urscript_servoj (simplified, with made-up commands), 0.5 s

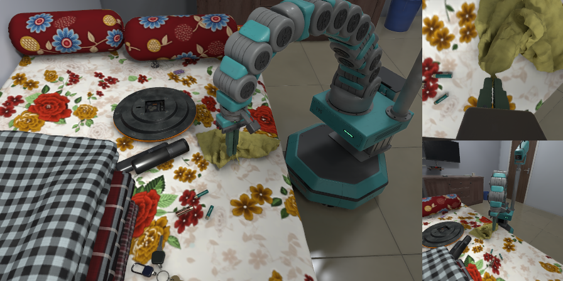R joints -13 15 2 11 -3 31 102, 675 110 98, 0 0 -100, -100 3 0, 2. Torso joints 211. Camera 1035 642 771, -34 -62 -70, -87 49 -1
servoj([-0.2287, 0.2567, 0.0373, 0.1904, -0.0521, 0.5368, 1.7732])
rq_move(249)
set_torso([0.211])

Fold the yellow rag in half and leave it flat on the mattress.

servoj([-0.2758, 0.3149, 0.0259, 0.1129, -0.0300, 0.5737, 2.1821])
rq_move(255)
